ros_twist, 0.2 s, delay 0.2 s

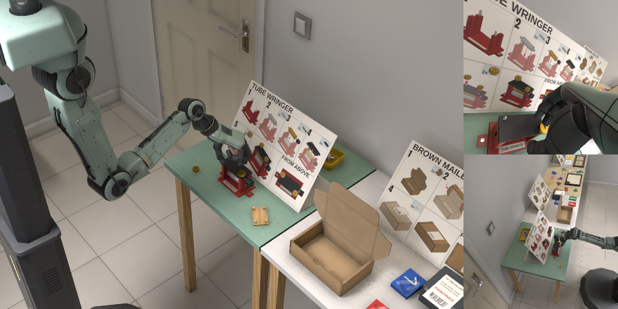R 585 11 136, 0 0 -100, 81 -58 0, 39, tips 20 27 149, 31 85 150, 8 85 150, -13 48 80. Base. Camera -308 -1191 1479, 45 60 -66, 80 -60 0

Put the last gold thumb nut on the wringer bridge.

twist: {linear: {x: -0.043, y: 0.135, z: 0.002}, angular: {x: 0.03, y: 0.01, z: 0.69}}
gripper: {position: 0.038}
thumb: {thumb_x: 0.000, thumb_y: 0.000, thumb_z: 0.000}
index: {index_x: 0.000, index_y: 0.000, index_z: 0.000}
middle: {middle_x: 0.000, middle_y: 0.000, middle_z: 0.000}
ring: {ring_x: 0.000, ring_y: 0.000, ring_z: 0.000}
cmd_vel: {linear: {x: 0.000, y: 0.000}, angular: {z: 0.00}}
